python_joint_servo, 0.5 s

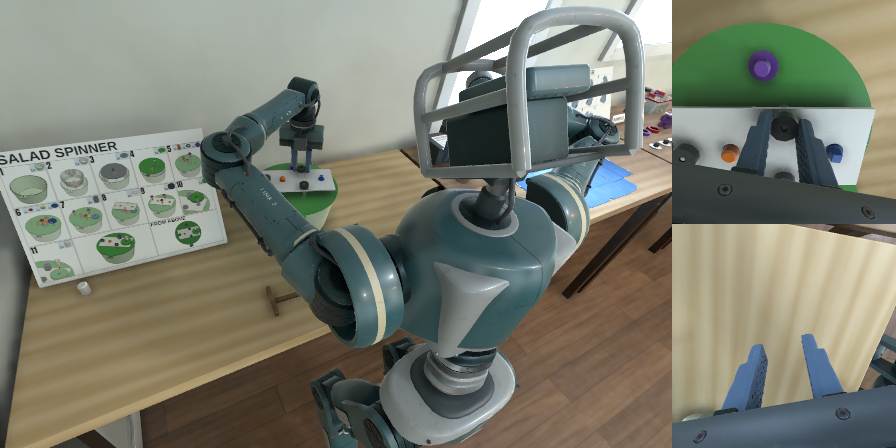R joints 122 68 -99 119 -70 103 120, 359 -293 203, 0 0 -100, -93 -38 0, 34. L joints 104 21 -95 75 -77 94 -156, 531 91 159, 0 0 -100, -50 -87 0, 24. Torso joints 377. Base. Camera -211 410 695, 63 -38 -68, -45 -89 9
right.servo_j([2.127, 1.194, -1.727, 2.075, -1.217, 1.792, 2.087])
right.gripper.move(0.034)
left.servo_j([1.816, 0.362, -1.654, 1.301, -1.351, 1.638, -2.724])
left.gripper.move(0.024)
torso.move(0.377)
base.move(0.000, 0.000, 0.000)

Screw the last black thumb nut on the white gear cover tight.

left.servo_j([1.817, 0.358, -1.658, 1.303, -1.357, 1.636, -2.712])
left.gripper.move(0.039)
